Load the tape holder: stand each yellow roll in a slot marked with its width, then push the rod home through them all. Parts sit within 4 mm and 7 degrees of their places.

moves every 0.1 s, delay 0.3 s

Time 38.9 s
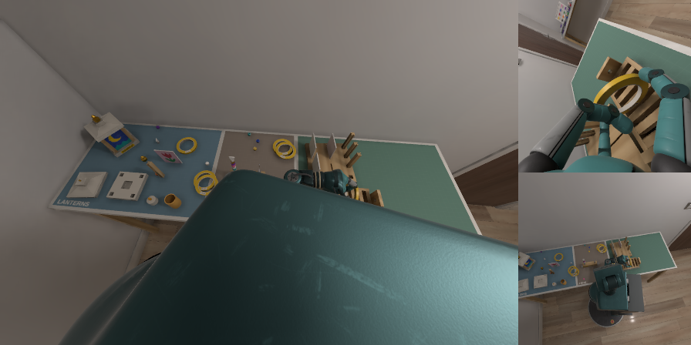C562 R589652311589544492456590504091t500529605i557533654m443533654e499645257 E428561

R500510499
R500503500
hold
hold
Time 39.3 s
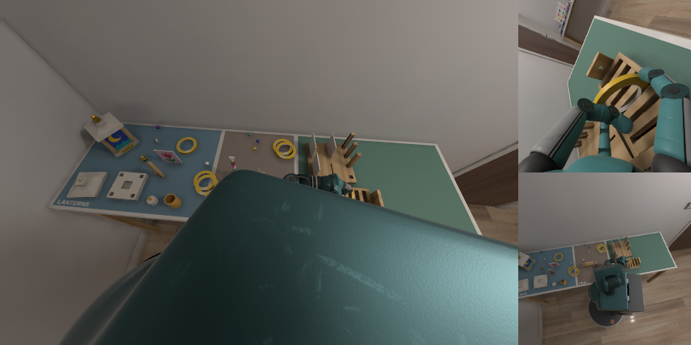C562 R589662311590544492456590504090t500529605i557533654m443533654e500645258 E428561

Rt500499497i507504500m493504500
hold
Ri509505499m491505499
Ri508505498m492505498
Ri504502499m496502499
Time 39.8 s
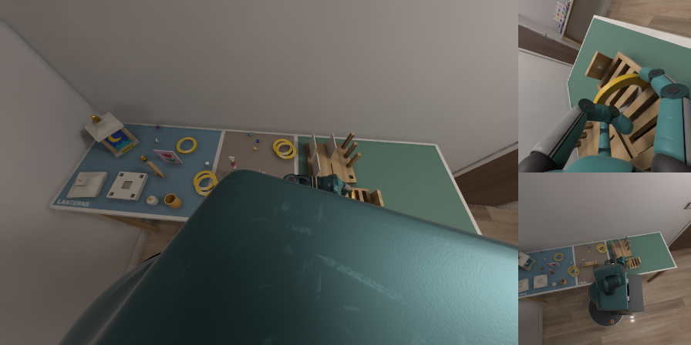C562 R589662311589544492456590504094t500529604i559534655m440534655e500645258 E428561

Rm500500499
Rt500500501i499500499
hold
Rt500501502
Rt500500501
Rt500499498
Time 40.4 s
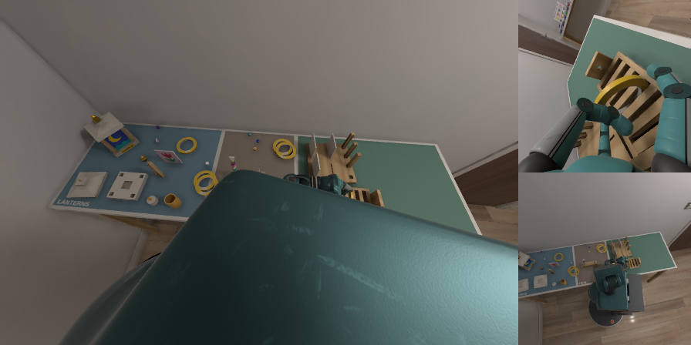C562 R589662311589544492456590504104t500528603i566538653m434538653e500645258 E428561

Rt500499497
R500499500
R499492500
R497483501
R493473503501500500500
R490467507503501501500t500500501
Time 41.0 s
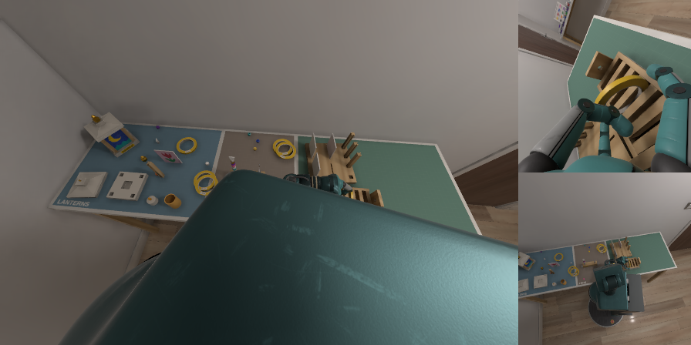C562 R589661311589544492456590504104t500528601i566538652m434538653e500645258 E428561

R484468515506501503500
R479473523509502504500
R473481530512502506500t500501501
R468487535514500509500t500501502
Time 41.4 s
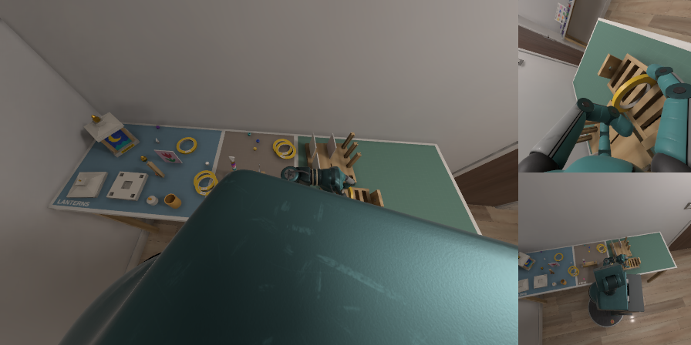C562 R586649313589545492455589507104t500528602i566538652m434538653e499645259 E428561

R464491536514499510500t500501502
R463493534514498510500t500500501
R462495533514497511500t500499498
R460496532513496512500t500499497
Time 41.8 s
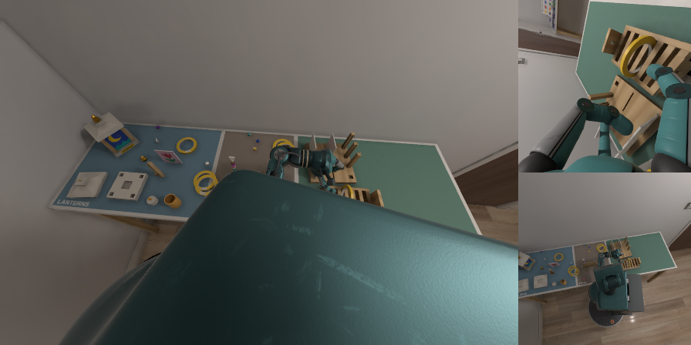C562 R572642327583556501446581524105t500529604i566538652m434538653e498641268 E428561

R459497530512495512500
R458497529512494512500
R457497527512494512500
R456498525512494512500
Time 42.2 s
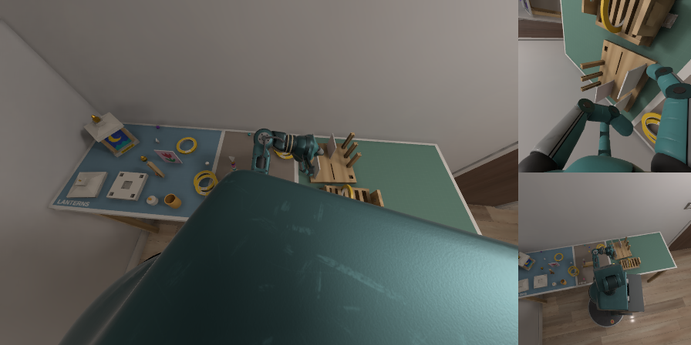C562 R554640342572567518432564535104t500528602i566538652m434538653e494638277 E428561

R455498523511493513500t500500501
R454499521510493513500
R454499519510493513500t500500501
R453498518510492513500t500501501
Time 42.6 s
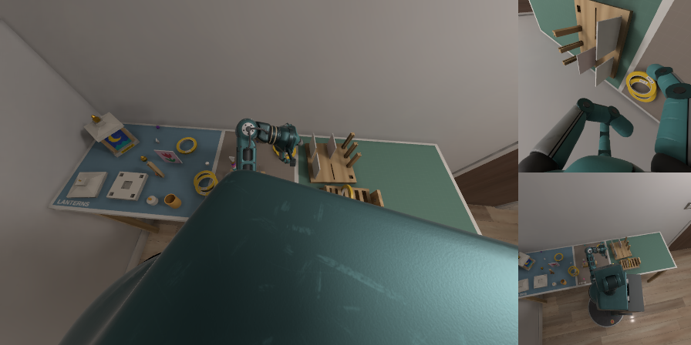C562 R535639354557574536419544538104t500528601i566538652m434538653e488635281 E428561

R452498516510492514500t500501502
R451498513509492514500
R451499510508492514500
R452499507508492515500t500499498
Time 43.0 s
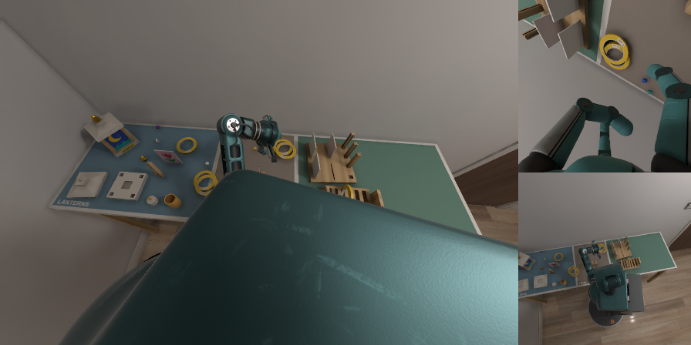C562 R513638363537576553408521534104t500529603i566538652m434538653e483634283 E428561

R452500504507492515500t500499497
R452501502506493515500
R452501499506493516500
R453502496505493517500
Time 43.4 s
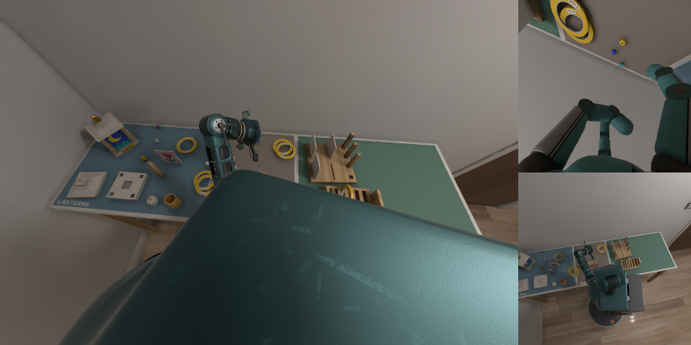C562 R491638367513574566403496523104t500529603i566538652m434538653e478634282 E428561

R455503493504493517500
R457505490503494517500t500500501
R459507487502495517500
R461509484500495517500t500500501
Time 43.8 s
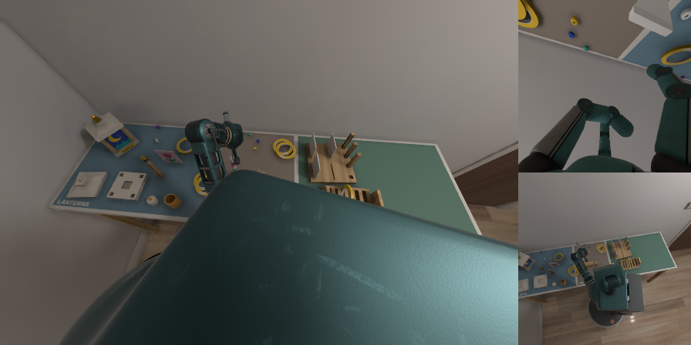C562 R469639366488569572405471512104t500528601i566538652m434538653e474635279 E428561

R466512480498496517500t500500502
R471516477496498518500t500501502
R476520475494499517500t500501502
R482524474493500516500
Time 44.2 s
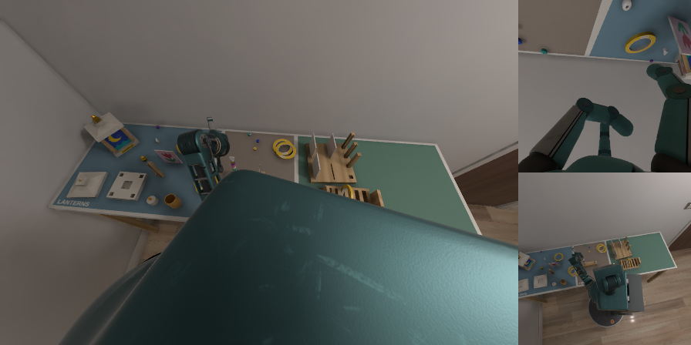C562 R450642360466562571415448505104t500528602i566538652m434538653e473638273 E428561

R488528472491502515500t500499498
R494531471489503513500t500499497
R500533470487505511500
R505535470486506510500
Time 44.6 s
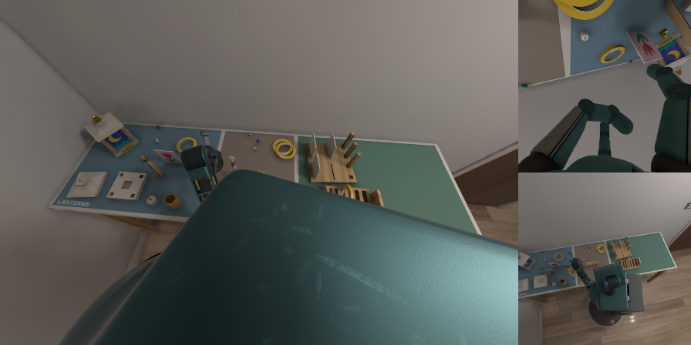C562 R440651348451557566431429511105t500529605i566538652m434538653e476643264 E428561

R509535471486506508500
R511533472487506506500
R510527476489506504500
R508521482491505503500t500500501
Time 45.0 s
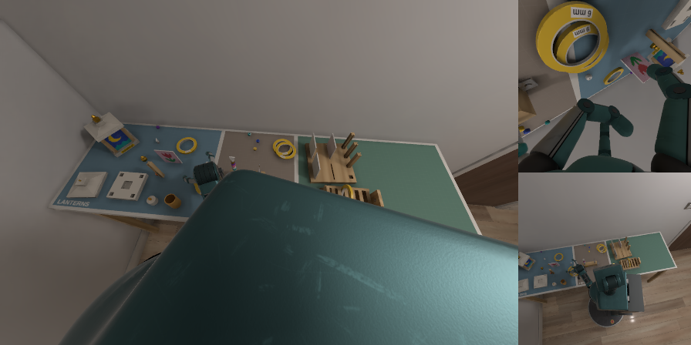C562 R440664337447560559444422528104t500528602i566538652m434538653e481647253 E428561

R504512490
Rt500500502
Rt500501502
hold
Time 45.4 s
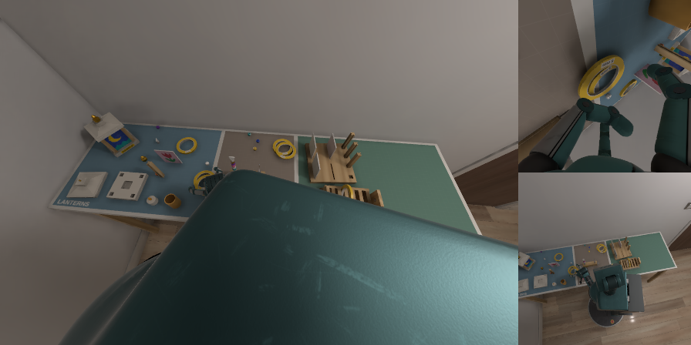C562 R444677326447566553453425546104t500528602i566538652m434538653e485648244 E428561

hold
Rt500499498
Rt500499497
hold
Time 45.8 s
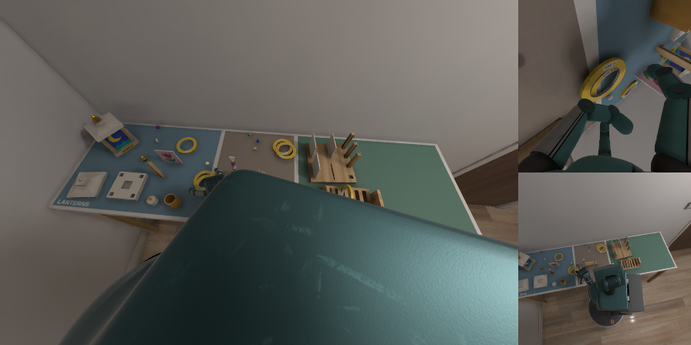C562 R445678325447567553453425547104t500529603i566538652m434538653e485648244 E428561

hold
R500505499498500498500
R501511499496500496500
R501515499494500495500t500500501
R500517498494500495500
R500517498495500496500t500500501
R500514499497500497500t500500501
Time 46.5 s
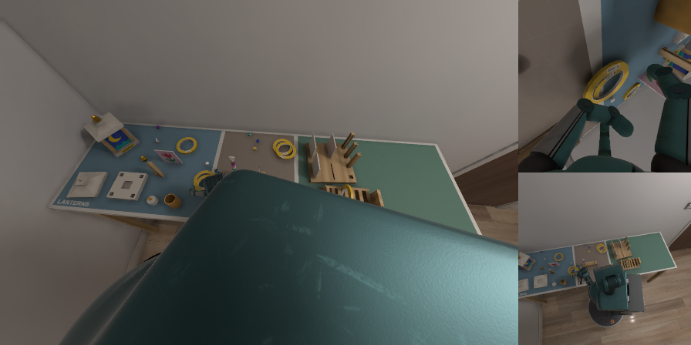C562 R445680325449570551451428549104t500528601i566538652m434538653e484648245 E428561

R501508499498500498500t500501502
hold
R500500500
Rt500499498
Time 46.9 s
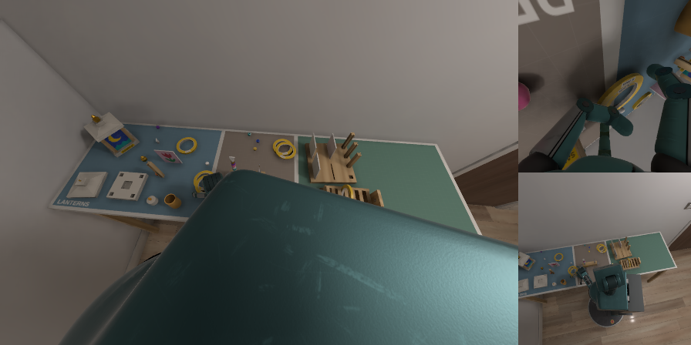C562 R445687324454576546446435554104t500528603i566538652m434538653e483648247 E428561

Rt500499497i493496500m506496500
Ri483490503m516491503
Ri484490502m516491502
Ri486492501m513492501
Ri482490501m517490501
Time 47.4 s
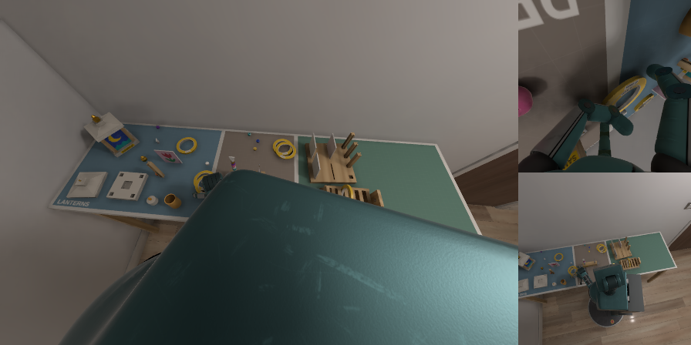C562 R445688324454577545446436555102t500528602i565537652m435537653e483648247 E428561

Rt500500501m518490501
hold
Rt500500501
Rt500500502
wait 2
R499487502504500503500
R498474505508499505500
R498467511511497504500
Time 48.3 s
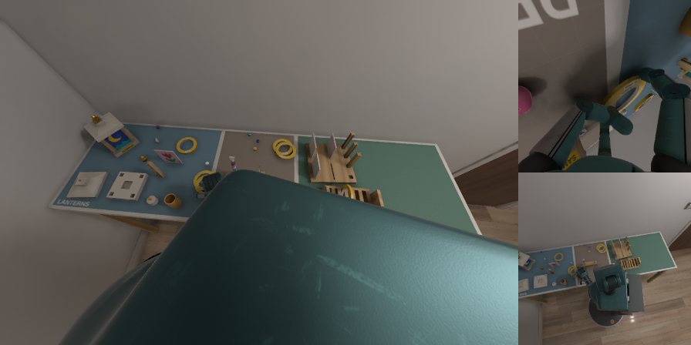C562 R445688324454577545446436554090t500528604i557533654m443533654e483648247 E428561

R496464517513495502500
R495463525514493498500
R495463529514492495500
R496462530515492493500
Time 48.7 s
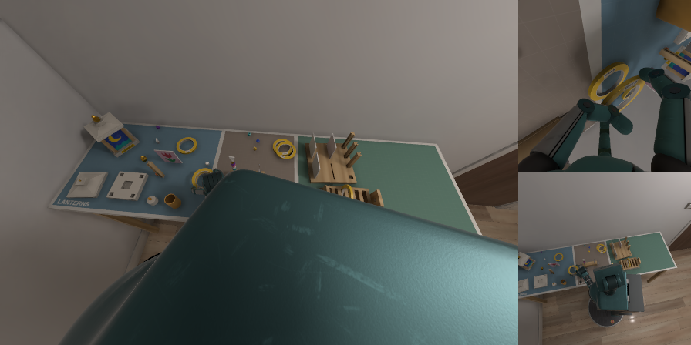C562 R444676328449568553448427544090t500528604i557533654m443533654e484648246 E428561

R498461529515493491500
R502459527514494490500
R506459525514495489500
R512460524513496488500
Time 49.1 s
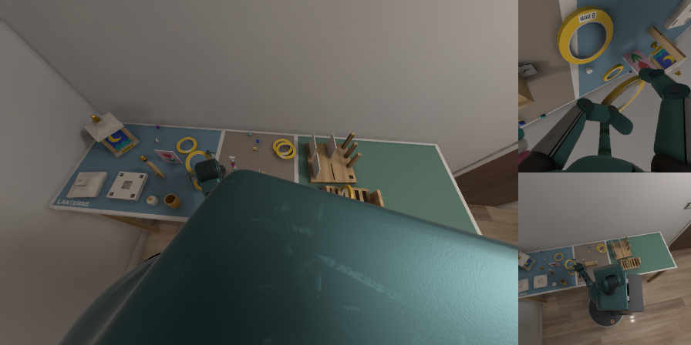C562 R442660340447560560438424521090t500528604i557533654m443533654e481646254 E428561

R516461522512497487500
R523463519511499485500
R528465516510501484500
R534468513508503484500
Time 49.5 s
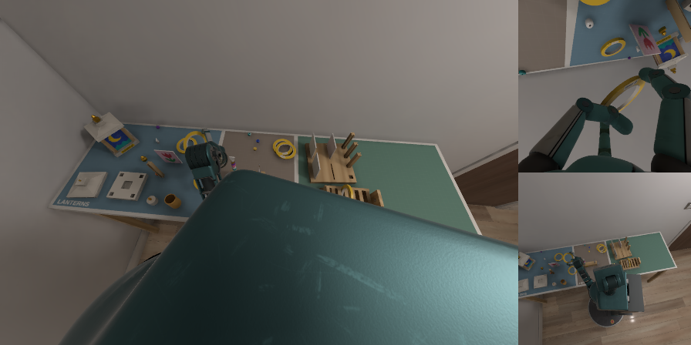C562 R446641352452555568425434501090t500528604i557533654m443533654e477643265 E428561

R540471510506504484500
R544477506503505484500
R547482502501507483500
R550486498500508484500
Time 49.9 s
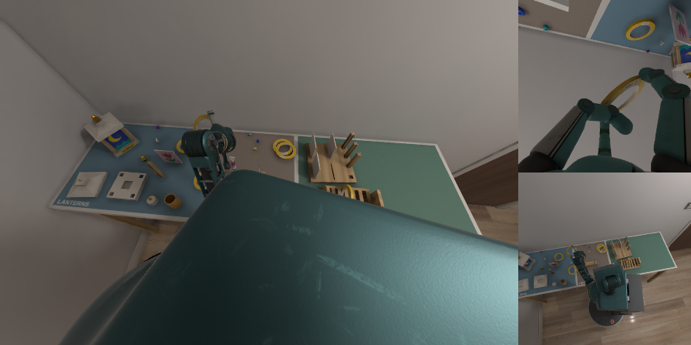C562 R460626359467556576411455494090t500528604i557533654m443533654e475639274 E428561

R551489495498509485500
R551493492496510485500
R550497490495510486500
R550499488494510487500
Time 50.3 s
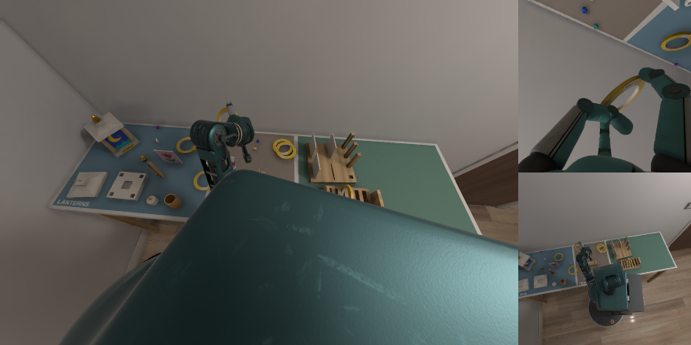C562 R482619359489560579403478503090t500528604i557533654m443533654e478636279 E428561

R550501485493511487500
R549503483491511488500
R548505481490510488500
R547506480490510488500
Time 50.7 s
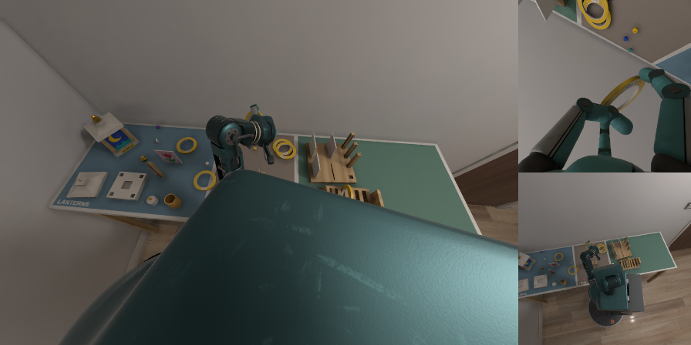C562 R502618355510566575401497517090t500528604i557533654m443533654e483635281 E428561

R546507478490510489500
R544508477489510489500
R544509476488510489500
R542509476487509490500
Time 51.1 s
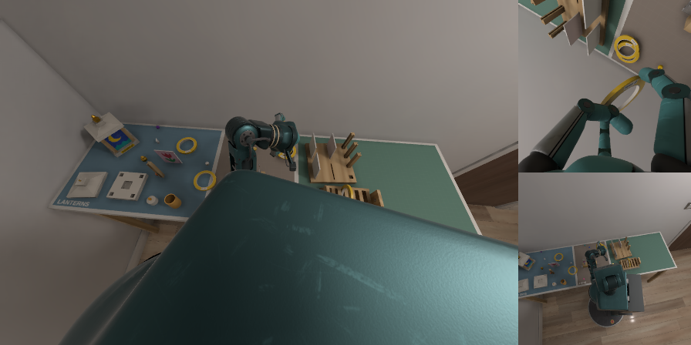C562 R527620346536572559407520532090t500528604i557533654m443533654e488636280 E428561

R541510475486509490500
R539512475486508490500
R538513476486506490500
R537515477485505491500
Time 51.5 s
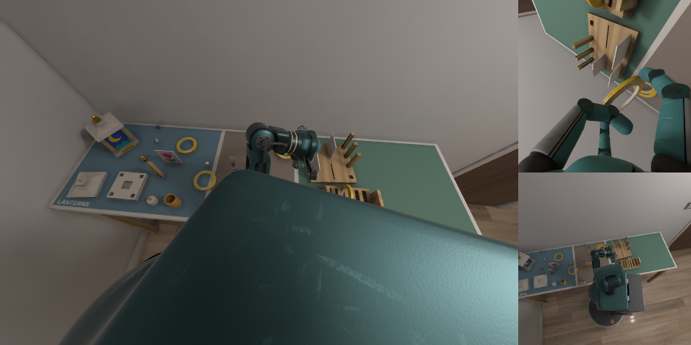C562 R547624335555574539417541538090t500528604i557533654m443533654e494638276 E428561

R537517477484504492500
R536520478483503492500
R533523480483501493500
R530526482484499494500
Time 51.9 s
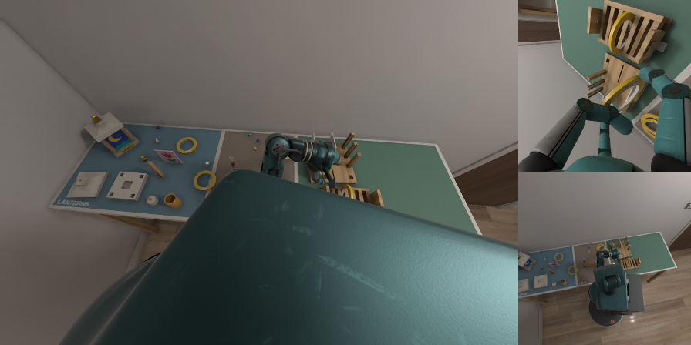C562 R565631323568572516428560534090t500528604i557533654m443533654e498640271 E428561

R527528484485498495500
R522526488487497497500
R516522491490497498500
R508513495
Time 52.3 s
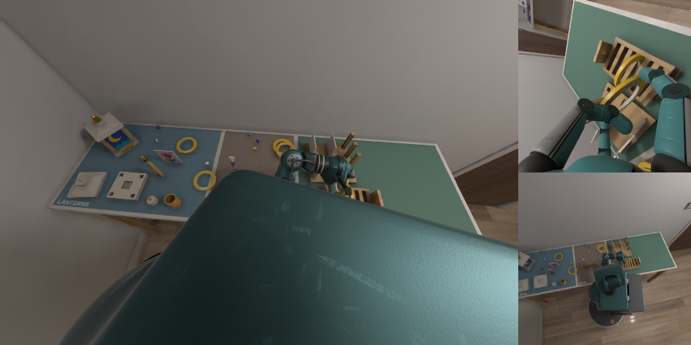C562 R578640315574567500434573519090t500528604i557533654m443533654e500643264 E428561

R502504499499499500500
hold
hold
hold
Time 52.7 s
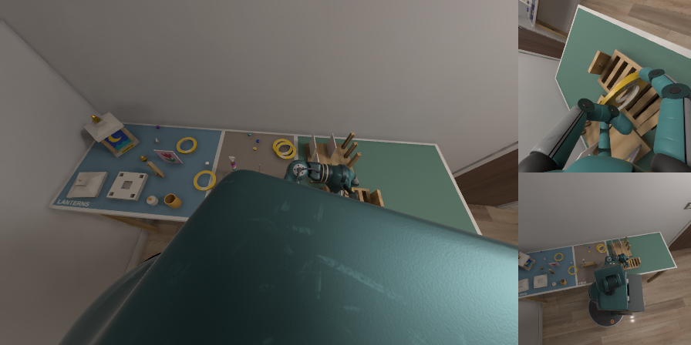C562 R585649311576564492436577506090t500528604i557533654m443533654e501644260 E428561

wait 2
R499510500
R499519500
R499522500
R499521500
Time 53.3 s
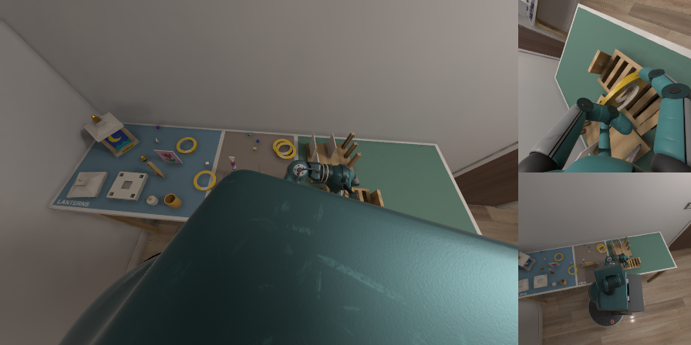C562 R585649311576564493436577506090t500528604i557533654m443533654e501644260 E428561

R500520500
R500517500
R500510500
hold
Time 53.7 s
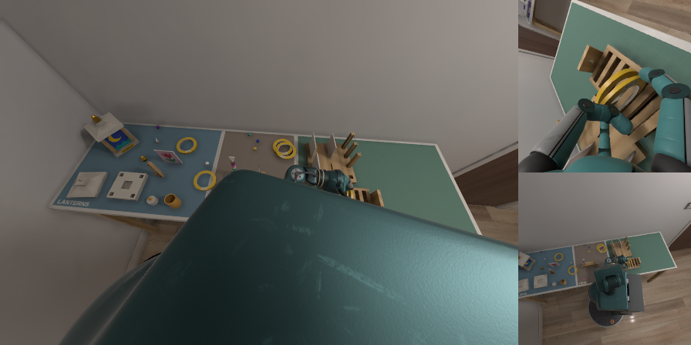C562 R585659311576564493436577505090t500528604i557533654m443533654e500645258 E428561

hold
hold
Rt500500499i507504500m493504500
hold
Ri508505499m491505499
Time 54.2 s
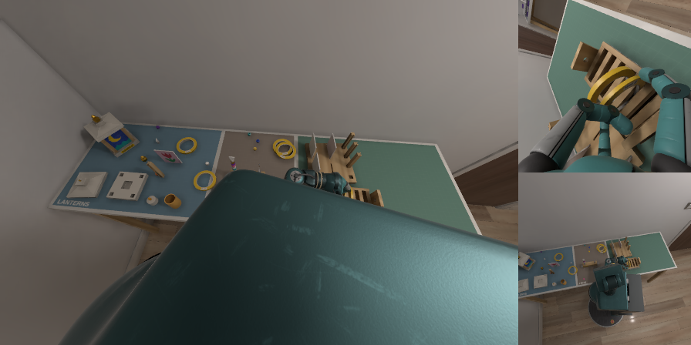C562 R585663311576564493436577505090t500528604i557533654m443533654e499645258 E428561

Rt500500501i508505499m492505499
Ri504502499m496502499
Rt500501502m500500499
Rt500501500
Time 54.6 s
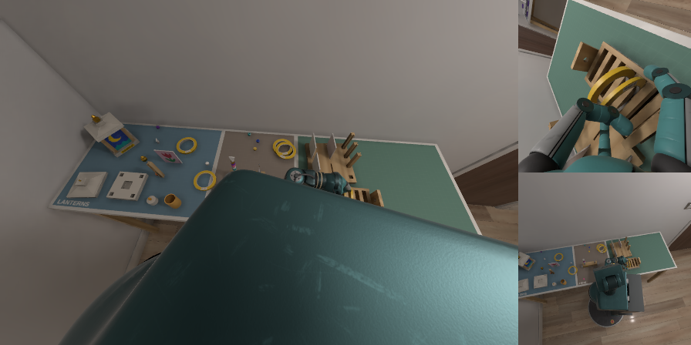C562 R585663311576564493436577505102t500529603i564537654m435537654e499645258 E428561

Rt500499497i499500499
hold
hold
R499492500
R497482501500501500500
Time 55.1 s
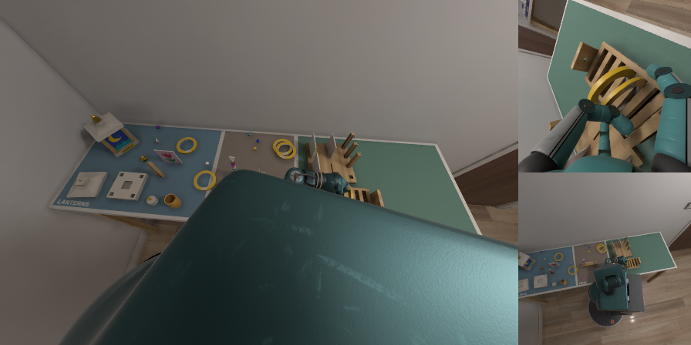C562 R585663311576564493436577505104t500529603i566538653m434538653e499645258 E428561

R494473502501501500500
R491468503502502501500
R487469505504504503500t500501501
R483474508506506505500
